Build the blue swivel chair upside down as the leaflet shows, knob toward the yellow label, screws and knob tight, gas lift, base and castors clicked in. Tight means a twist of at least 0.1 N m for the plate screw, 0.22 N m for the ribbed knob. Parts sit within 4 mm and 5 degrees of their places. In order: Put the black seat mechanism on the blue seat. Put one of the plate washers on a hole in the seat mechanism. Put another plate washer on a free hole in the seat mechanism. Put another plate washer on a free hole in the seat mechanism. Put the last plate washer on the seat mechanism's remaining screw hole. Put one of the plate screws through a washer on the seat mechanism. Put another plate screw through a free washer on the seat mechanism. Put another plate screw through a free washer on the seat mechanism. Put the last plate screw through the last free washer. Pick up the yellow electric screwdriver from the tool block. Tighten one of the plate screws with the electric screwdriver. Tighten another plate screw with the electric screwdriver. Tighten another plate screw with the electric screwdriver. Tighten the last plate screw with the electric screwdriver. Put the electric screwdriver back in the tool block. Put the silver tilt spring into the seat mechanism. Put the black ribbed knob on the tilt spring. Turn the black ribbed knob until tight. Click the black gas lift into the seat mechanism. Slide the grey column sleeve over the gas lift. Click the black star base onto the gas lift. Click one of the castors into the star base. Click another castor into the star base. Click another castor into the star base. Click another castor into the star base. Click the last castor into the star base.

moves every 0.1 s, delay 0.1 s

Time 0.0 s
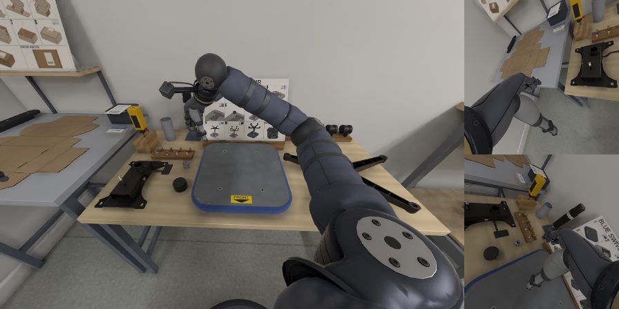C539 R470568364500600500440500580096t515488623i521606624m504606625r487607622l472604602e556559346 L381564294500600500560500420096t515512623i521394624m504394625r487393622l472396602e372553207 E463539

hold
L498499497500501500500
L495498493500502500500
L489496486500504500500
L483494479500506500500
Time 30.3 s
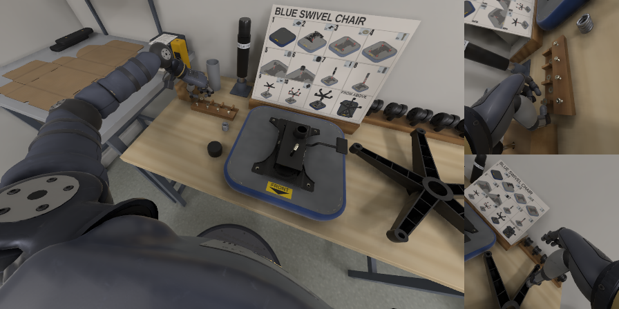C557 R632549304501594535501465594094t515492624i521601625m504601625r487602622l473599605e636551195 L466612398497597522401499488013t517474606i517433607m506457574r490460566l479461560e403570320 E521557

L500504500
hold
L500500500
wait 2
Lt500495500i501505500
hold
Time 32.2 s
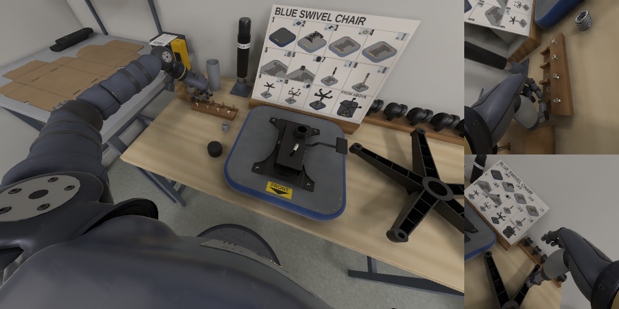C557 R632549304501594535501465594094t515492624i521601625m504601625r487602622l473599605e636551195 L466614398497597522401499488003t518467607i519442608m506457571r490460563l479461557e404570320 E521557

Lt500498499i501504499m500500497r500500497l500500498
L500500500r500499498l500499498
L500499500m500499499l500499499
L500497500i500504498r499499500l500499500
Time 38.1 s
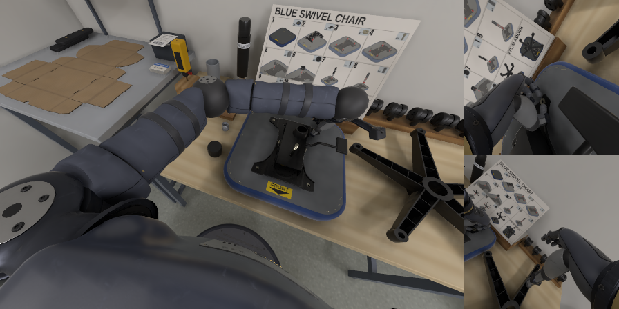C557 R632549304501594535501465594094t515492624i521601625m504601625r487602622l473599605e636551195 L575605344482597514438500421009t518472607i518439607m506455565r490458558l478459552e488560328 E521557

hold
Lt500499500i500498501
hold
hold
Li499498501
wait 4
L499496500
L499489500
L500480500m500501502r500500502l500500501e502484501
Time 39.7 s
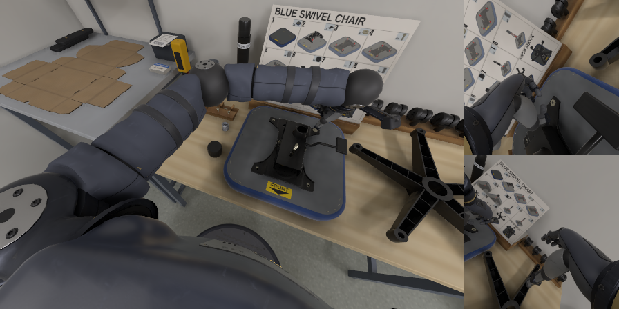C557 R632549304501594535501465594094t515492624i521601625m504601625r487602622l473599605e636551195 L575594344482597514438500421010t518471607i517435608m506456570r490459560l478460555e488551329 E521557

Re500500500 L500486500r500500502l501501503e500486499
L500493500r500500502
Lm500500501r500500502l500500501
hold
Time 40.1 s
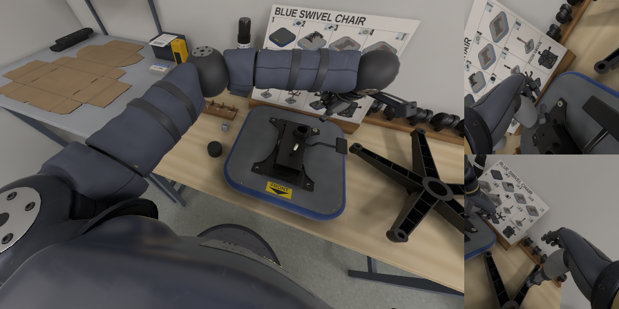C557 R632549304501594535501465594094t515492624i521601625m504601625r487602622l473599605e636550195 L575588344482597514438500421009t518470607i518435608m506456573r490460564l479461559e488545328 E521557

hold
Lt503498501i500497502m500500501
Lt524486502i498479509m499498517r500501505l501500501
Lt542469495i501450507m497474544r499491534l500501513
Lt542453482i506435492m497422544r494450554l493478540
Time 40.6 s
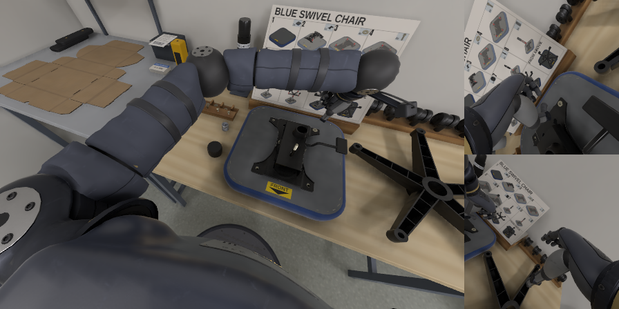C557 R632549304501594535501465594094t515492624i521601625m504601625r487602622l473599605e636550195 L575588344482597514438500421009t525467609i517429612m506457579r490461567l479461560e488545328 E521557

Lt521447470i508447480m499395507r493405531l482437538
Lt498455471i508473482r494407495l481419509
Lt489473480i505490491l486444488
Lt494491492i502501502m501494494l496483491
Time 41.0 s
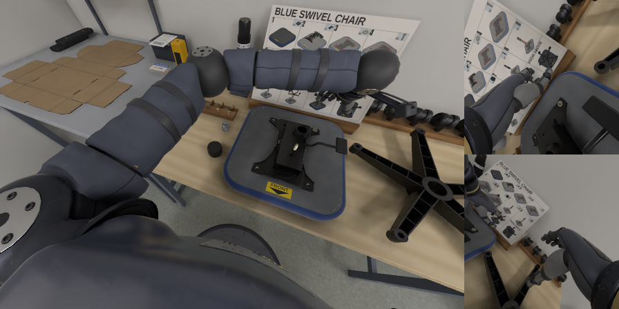C557 R632549304501594535501465594094t515492624i521601625m504601625r487602622l473599605e636550195 L575588344482597514438500421035t567408581i524360600m504355610r483374613l462403603e488545328 E521557

Lt497506505i495520518m500522515r500505504l498498498
Lt494521513i490552529m499569519r502545521l502517510
Lt483535514i492580522m501598486r505588504l512558507
Lt471543503i497568508m502578457r507587464l518574478
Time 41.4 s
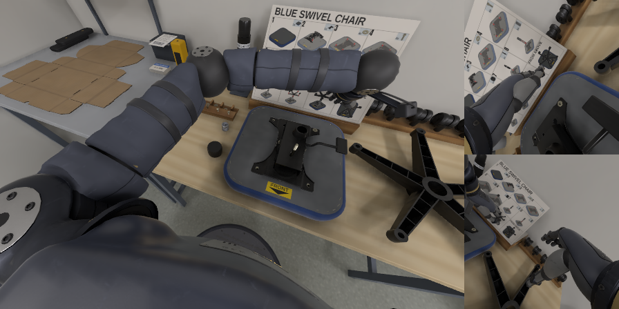C557 R632549304501594535501465594094t515492624i521601625m504601625r487602622l473599605e636550195 L575588344482597514438500421011t557406581i520380617m504379622r483372611l459388595e488545328 E521557

Lt472536495i500539498m503535457r506552450l514553458
Li501514497m501507480l509518463
Lt491508496m500502495l503501485
Lt496504499i501504499m500500495r500500494l501500496
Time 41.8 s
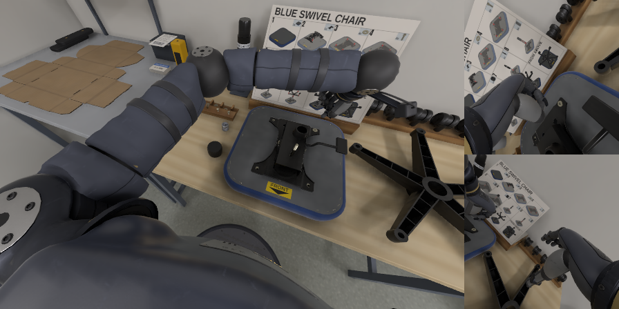C557 R632549304501594535501465594094t515492624i521601625m504601625r487602622l473599605e636550195 L575588344482597514438500421000t526451583i516448625m506456579r490460572l477462564e488545328 E521557

L497499502500500499500t497503499i500502500
L493499505500501499500i500502500l500500499
L485500510499503498500i500502499
L476500515498505497500
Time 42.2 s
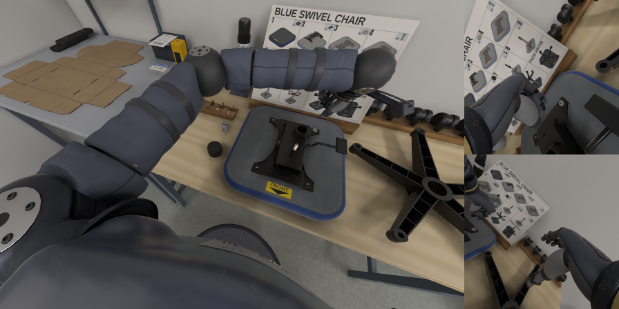C557 R632549304501594535501465594094t515492624i521601625m504601625r487602622l473599605e636550195 L573587345483597514438500422000t521455581i517450625m506456574r490460566l478461560e486546329 E521557

L467500521497506496500
L460501525497507496500i500502500
L455502526497507496500e443507512
L453503526497506497500e443505508
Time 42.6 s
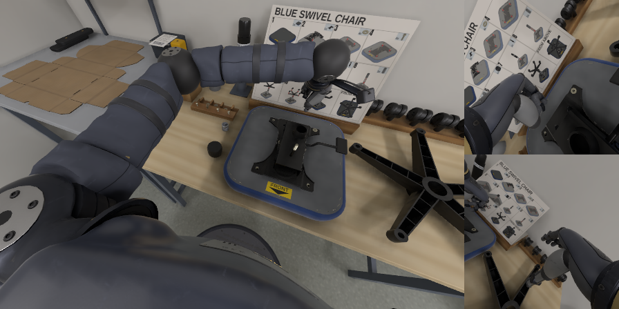C557 R632549304500594535501465594094t515492624i521601625m504601625r487602622l473599605e636550195 L560588353489599512431501427000t521455581i517453624m506456574r490460566l478461560e468549335 E521557

L452503525497505497500i500499501e446505504
Re500500501 L453503525498505497500
L453503525498505498500
L452504525498504498500
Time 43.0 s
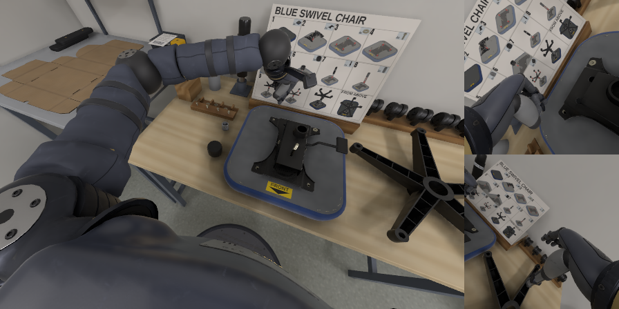C557 R632549304500594535501465594094t515492624i521601625m504601625r487602622l473599605e636550195 L540589364495599509425502433000t521456581i517453624m506456574r490460566l478461560e444551337 E521557

L452506524498504498500
L452506524498504498500
L452507524498504498500
L452507524498504498500
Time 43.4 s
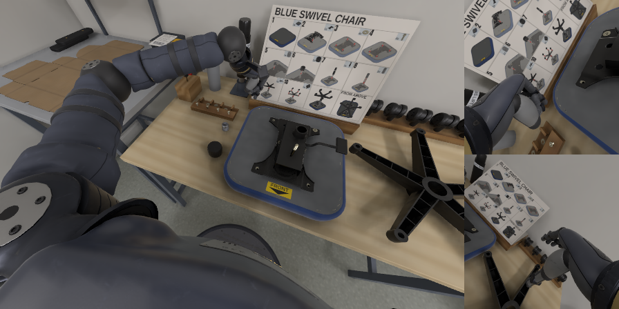C557 R632549304501594535501465594094t515492624i521601625m504601625r487602622l473599605e636550195 L519591374498600507421503438000t521456581i518453624m506456574r490460566l478461560e424555333 E521557

L453508523498504498500
L453509523498503498500
L455512522498503499500e477503487
L459516519498503499500e482503489
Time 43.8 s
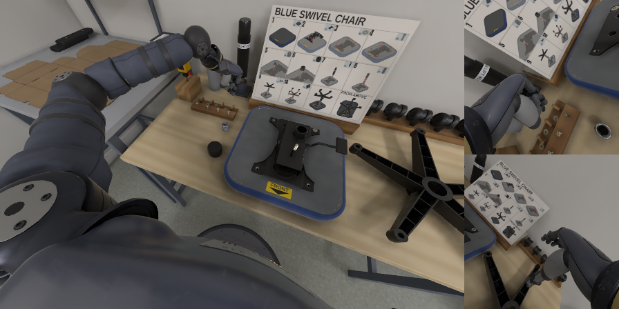C557 R632549304501594535501465594094t515492624i521601625m504601625r487602622l473599605e636550195 L499595384502600504418504443000t521456581i518453624m506456574r490460566l478461560e411558327 E521557

R500500500 L466519515e486504491
L474520511
L484517507
L492512503
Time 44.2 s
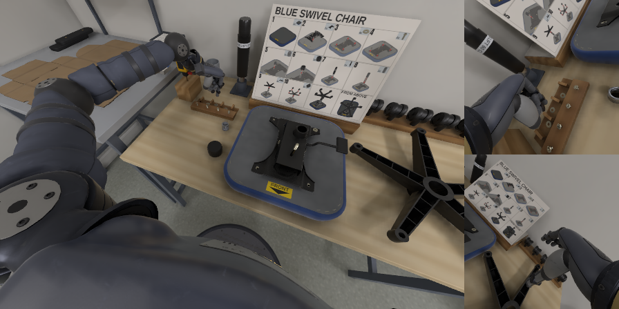C557 R632549304501594535501465594094t515492624i521601625m504601625r487602622l473599605e636551195 L484602391503600502417504445000t521456581i518453624m506456574r490460566l478461560e404559323 E521557

L497507501
hold
L500501500
hold
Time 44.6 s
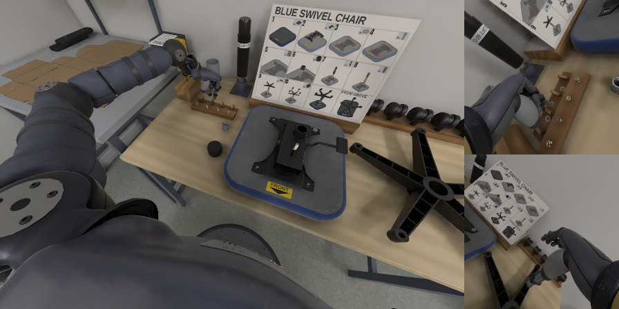C557 R632549304501594535501465594094t515492624i521601625m504601625r487602622l473599605e636551195 L481606392503600502417504445000t521456581i518453624m506456574r490460566l478461560e404560322 E521557

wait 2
L498502497
L497506494
L496510493
L496513493
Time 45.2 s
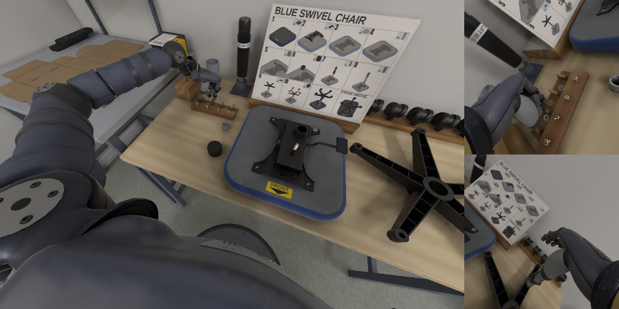C557 R632549304501594535501465594094t515492624i521601625m504601625r487602622l473599605e636551195 L481607390503600502417504445000t521456581i518453624m506456574r490460566l478461560e402560321 E521557

L498514496500501500500
L499514499
L500510500
L500506500
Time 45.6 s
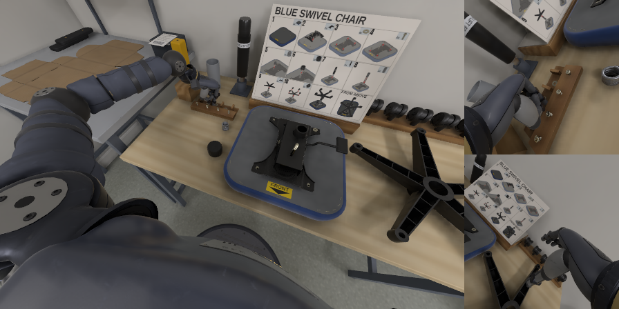C557 R632549304501594535501465594094t515492624i521601625m504601625r487602622l473599605e636551195 L480613389503600502416503445000t521456581i518453624m506456574r490460566l478461560e401562320 E521557

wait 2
Li499498501
hold
Li499497501
L500501500
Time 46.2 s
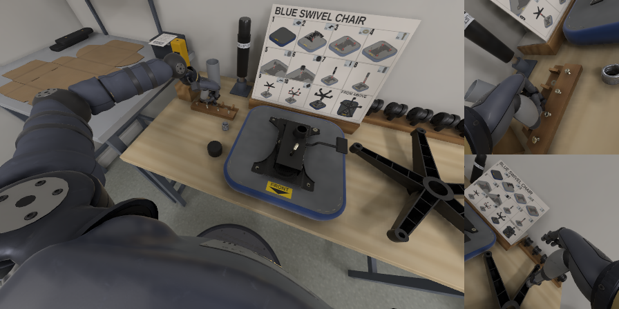C557 R632549304501594535501465594094t515492624i521601625m504601625r487602622l473599605e636551196 L480614389503600502416504445000t521456581i517453624m506456574r490460566l478461560e401563320 E521557

hold
L501501504i499497501
L503501508
L504501511i499497501
L504501511
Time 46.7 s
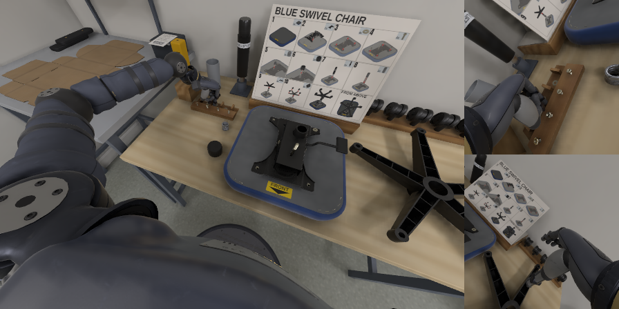C557 R632549304501594535501465594094t515492624i521601625m504601625r487602622l473599605e636551196 L480614390503600502416504445000t521456581i517453624m506456574r490460566l478461560e403563321 E521557

L504501511
L504501510i499496501
L503501506
L501500502
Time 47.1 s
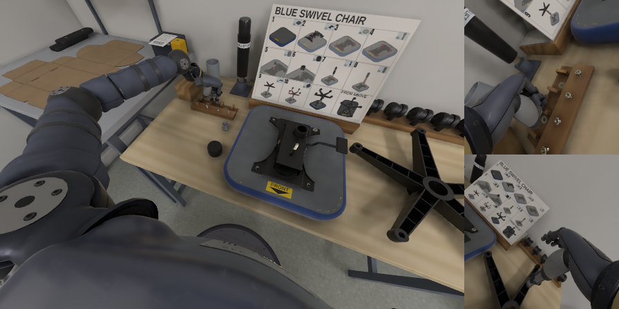C557 R632549304501594535501465594094t515492624i521601625m504601625r487602622l473599605e636551196 L482614395503600502416503445000t521456581i517452624m506456574r490460566l478461560e407564323 E521557

L499494500
L500488500i499495501
L506482498i500498501
L510481497i500499500
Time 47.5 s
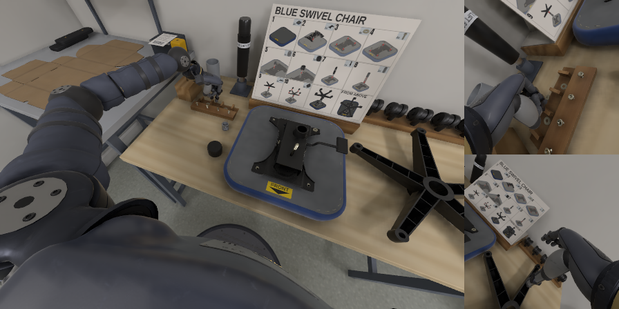C557 R632549304501594535501465594094t515492624i521601625m504601625r487602622l473599605e636551195 L482611395503600502416503445000t521456581i517452625m506456574r490460566l478461560e407563324 E521557

L508488498i500501500
Li500501500
L500500500i500501500
hold
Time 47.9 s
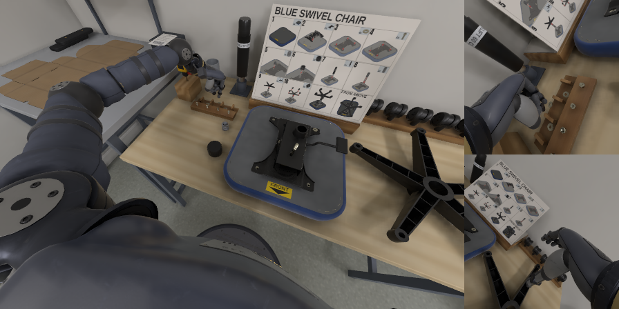C557 R632549304501594535501465594094t515492624i521601625m504601625r487602622l473599605e636551195 L485606394503600502416503445000t521456581i517452625m506456574r490460566l478461560e408561325 E521557

hold
L493504499
L488509499
L490514500499499499500
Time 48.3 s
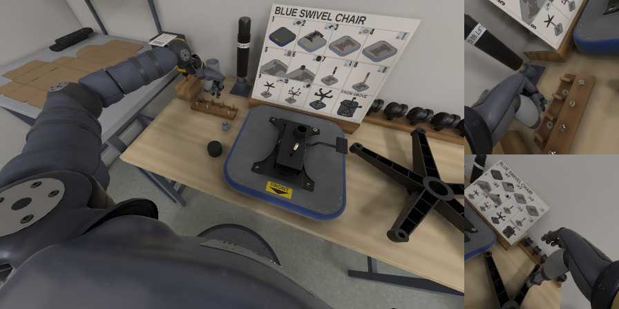C557 R632549304501594535501465594094t515492624i521601625m504601625r487602622l473599605e636551195 L483607394502600502416503445000t521456581i517452625m506456574r490460566l478461560e407562324 E521557

L497517500e499504498
L500514500500500500500e500502499
L501508500
hold
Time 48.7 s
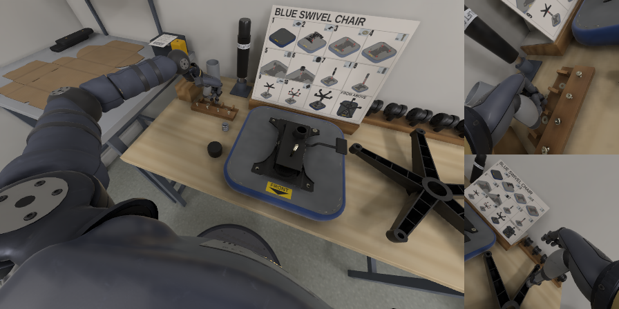C557 R632550304501594535501465594094t515492624i521601625m504601625r487602622l473599605e636550195 L482614394503600502417504445000t521456581i517452625m506456574r490460566l478461560e406564323 E521557

L501501501
L503501502
L506501503i500499500
L508500503
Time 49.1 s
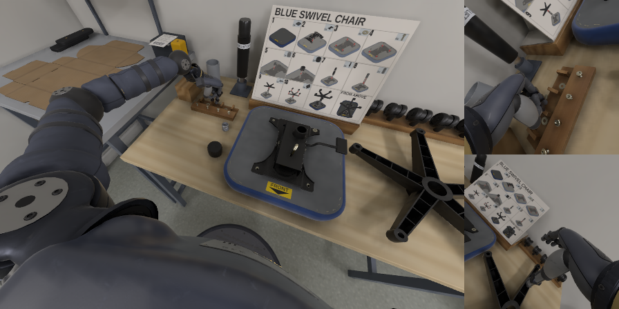C557 R632549304501594535501465594094t515492624i521601625m504601625r487602622l473599605e636550195 L483614395503600502417504445000t521456581i517454624m506456574r490460566l478461560e407564323 E521557

L507500503i500497501
L504500502i499497501
L501499500i499498501
L500493500
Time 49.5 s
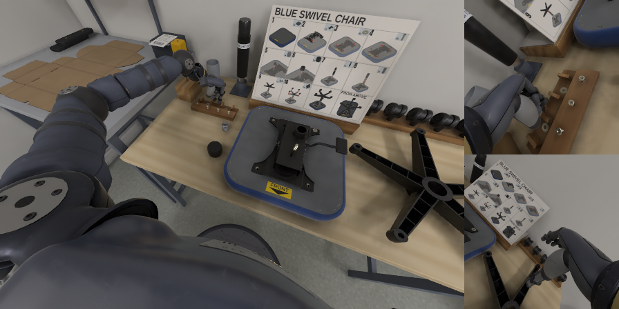C557 R632550304501594535501465594094t515492624i521601625m504601625r487602622l473599605e636550195 L485614396503600501417503445000t521456581i517453624m506456574r490460566l478461560e409565325 E521557

L500487500
L505483502
L510482504
L508488504
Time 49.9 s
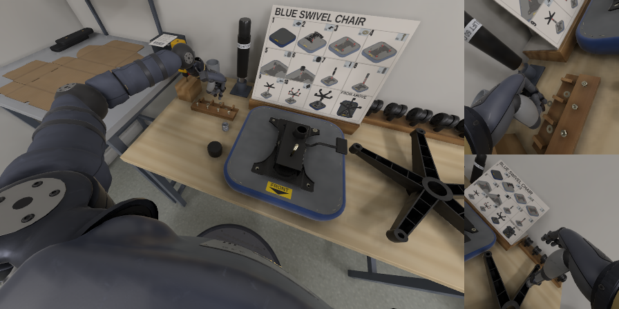C557 R632549304501594535501465594094t515492624i521601625m504601625r487602622l473599605e636550195 L487609396503600502417504445000t521456581i517452625m506456574r490460566l478461560e410563325 E521557

hold
hold
hold
hold
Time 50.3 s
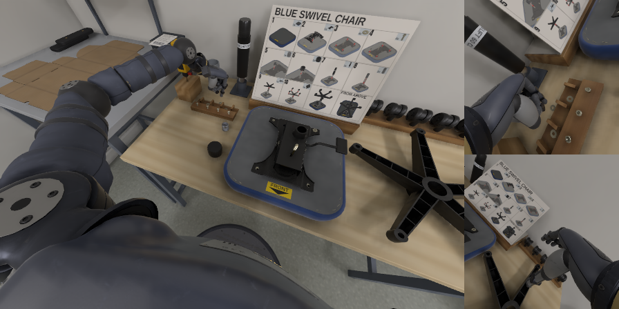C557 R632549304501594535501465594094t515492624i521601625m504601625r487602622l473599605e636550195 L488607397503600502417504445000t521456581i517452625m506456574r490460566l478461560e412562327 E521557

hold
L496506498
L493512497
L494517499
L498518500
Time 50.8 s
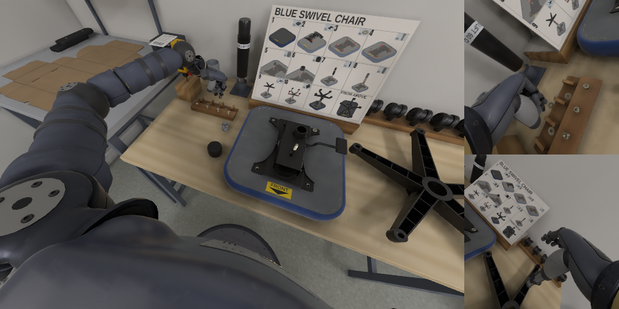C557 R632550304501594535501465594094t515492624i521601625m504601625r487602622l473599605e636550195 L486609396503600502417503445000t521456581i517452625m506456574r490460566l478461560e410563326 E521557

L500514500
L501507500
hold
L502501500500500501500i500501500
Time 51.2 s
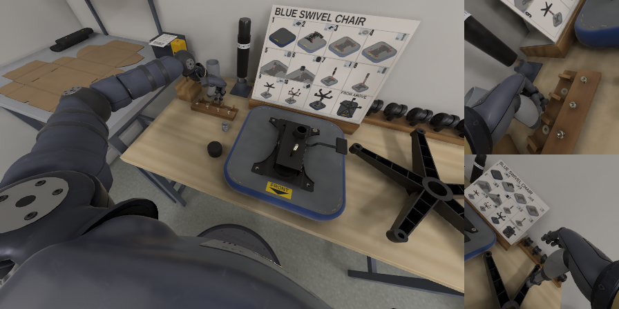C557 R632550304501594535501465594094t515492624i521601625m504601625r487602622l473599605e636550195 L486615397503600502417504445000t521456581i517452624m506456574r490460566l478461560e410565325 E521557

L506501502
L510501504i500499500
L512500506e510498505
L513500506e511496506
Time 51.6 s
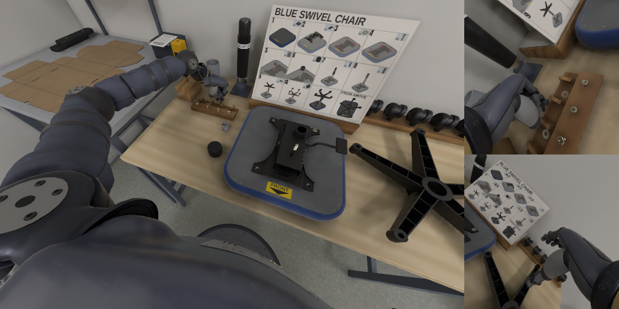C557 R632549304501594535501465594094t515492624i521601625m504601625r487602622l473599605e636550195 L488615397502600502417503445000t521456580i518454624m506456574r490460566l478461560e413566327 E521557

L513500506e511498505
L512500505e512501505
L512500505
L513500505
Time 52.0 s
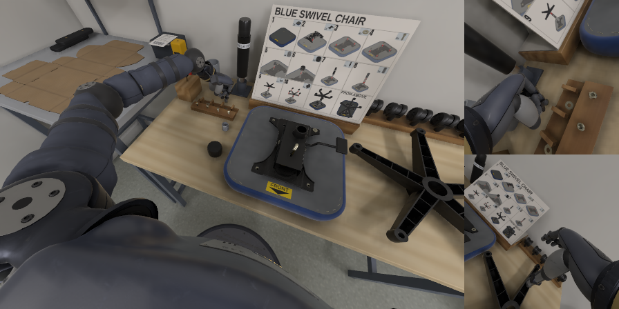C557 R632549304501594535501465594094t515492624i521601625m504601625r487602622l473599605e636550195 L494615400502600501417503445000t521456580i518455624m506456574r490460566l478461560e418565329 E521557

L512500506i500498501
L511500505
L507500503i499497501
L503499501i499496501
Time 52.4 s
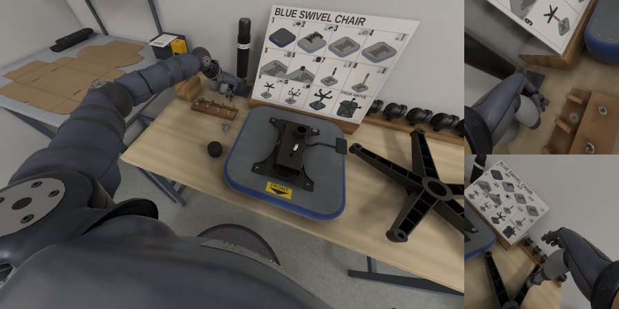C557 R632550304501594535501465594094t515492624i521601625m504601625r487602622l473599605e636550195 L499615402502600501417503445000t521456581i518454624m506456574r490460566l478461560e423565331 E521557

L500495500
L497490499i500498501
L488488496i500498501
L479489491i500499500
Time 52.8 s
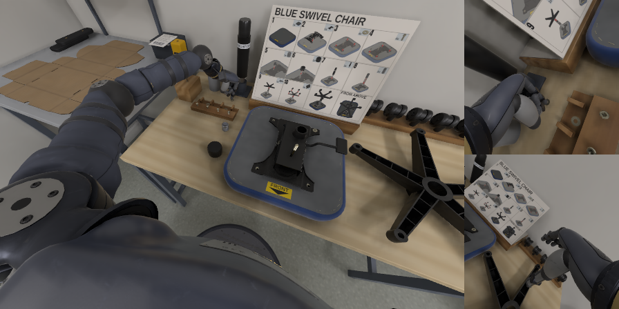C557 R632550304501594535501465594094t515492624i521601625m504601625r487602622l473599605e636550195 L499613402502600502417503445000t521456581i517453624m506456574r490460566l478461560e423564331 E521557

L475489489
L477490490
L486494494
Li500498501
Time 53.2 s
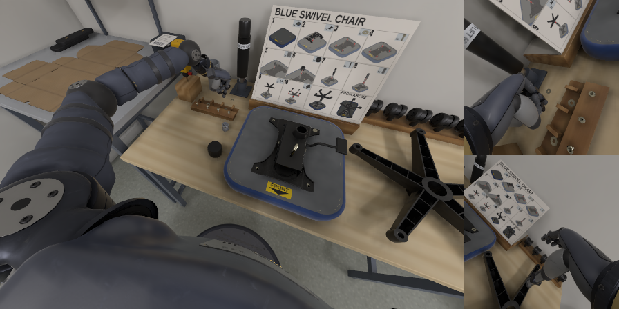C557 R632549304501594535501465594094t515492624i521601625m504601625r487602622l473599605e636550195 L490608398503600502417503445000t521456580i518454624m506456574r490460566l478461560e414563328 E521557

hold
L500500500500500500500
hold
hold
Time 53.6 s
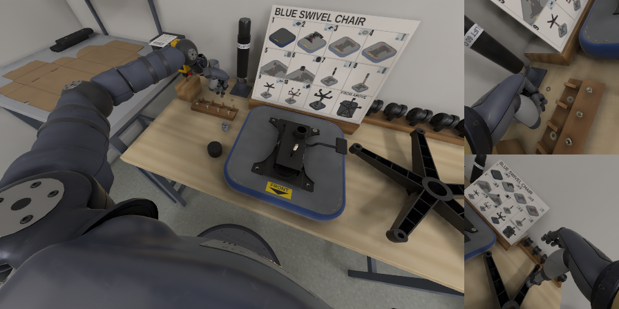C557 R632550304501594535501465594094t515492624i521601625m504601625r487602622l473599605e636550195 L489608398503600502417503445000t521456581i518452625m506456574r490460566l478461560e412562327 E521557

hold
L500497500
L500493500
L500490500
